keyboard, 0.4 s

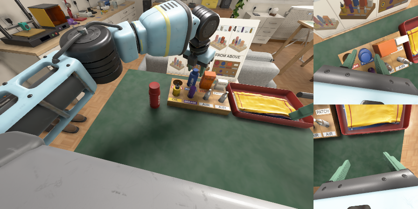R 436 244 148, 1 99 14, 100 0 -8, 99. L 185 293 431, 24 94 24, 69 1 -72, 52. Base. Head 12 52. Camera 415, 0 79 61, 100 0 0

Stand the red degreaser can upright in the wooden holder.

L> a10 r35 s6 z5
